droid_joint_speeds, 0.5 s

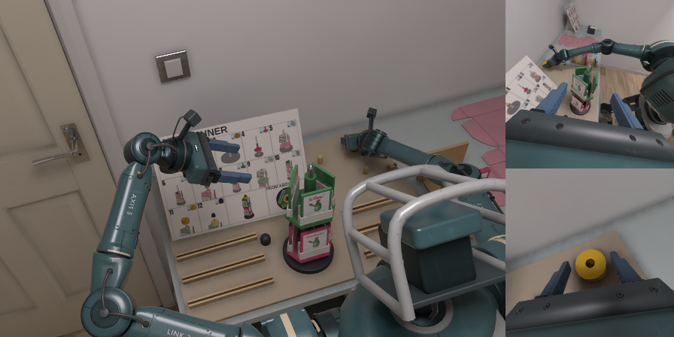R joints 78 20 -100 38 -127 33 56, 777 -263 50, 76 -12 -64, -17 -99 -2, 74. L joints 116 63 -88 90 -27 78 -54, 439 193 431, 1 -88 -48, -100 0 -2, 80. Torso joints 358. Base. Camera -299 335 1202, 67 -15 -73, -29 -96 -6

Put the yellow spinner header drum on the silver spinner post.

[-0.09, -0.14, 0.04, -0.30, 0.12, -0.13, -0.19, 0.33, 0.00, 0.00, 0.00, 0.00, 0.00, 0.00, 0.00, 0.27, 0.000, 0.000, 0.000, 0.000]
